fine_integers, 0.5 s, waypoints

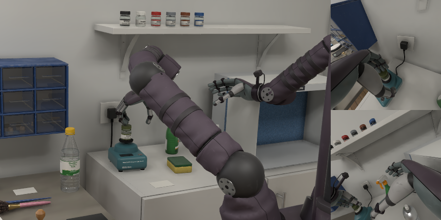R 635 -106 266, 51 79 -35, 86 -43 28, 114, tips 15 -24 137, 21 109 141, 4 109 141, -13 110 136, -28 111 118. L 753 136 164, 28 -19 -94, -60 -80 -1, 60, tips 15 -5 140, 21 -79 141, 4 -80 141, -12 -80 136, -27 -83 121. Camera -904 948 626, 85 -47 -22, -48 -88 4
63480,-10573,26596,-18355,-13932,-14986,11420,1511,-2437,13742,2105,10921,14064,394,10946,14055,-1255,10999,13595,-2808,11107,11815,75283,13612,16410,28505,-9443,4993,5990,1495,-465,13953,2117,-7944,14088,408,-7966,14070,-1203,-8009,13560,-2730,-8284,12112

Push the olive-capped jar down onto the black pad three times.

63453,-10567,26644,-18350,-13946,-14995,11420,1511,-2436,13742,2106,10920,14064,394,10946,14055,-1256,10998,13595,-2808,11107,11815,66740,14310,20465,28424,-9381,5011,6004,1504,-386,13949,2120,-7939,14091,401,-8045,14071,-1240,-8044,13608,-2728,-8300,12111
